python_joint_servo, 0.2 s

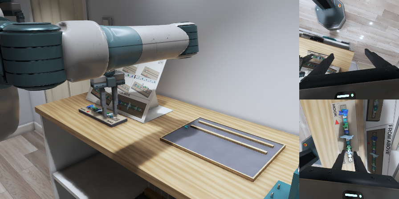R joints 89 28 -99 104 -94 80 27, 578 -99 37, 0 0 -100, 76 -65 0, 34. L joints 114 54 -90 115 -68 101 -116, 503 286 302, 0 0 -100, 0 100 0, 128. Torso joints 706. Base. Camera -302 -592 456, 88 32 -34, 34 -94 -1
right.servo_j([1.547, 0.494, -1.736, 1.818, -1.641, 1.404, 0.468])
right.gripper.move(0.034)
left.servo_j([1.998, 0.938, -1.576, 2.013, -1.195, 1.765, -2.031])
left.gripper.move(0.128)
torso.move(0.706)
base.move(0.000, 0.000, 0.000)

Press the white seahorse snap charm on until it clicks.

right.servo_j([1.556, 0.498, -1.730, 1.824, -1.631, 1.412, 0.468])
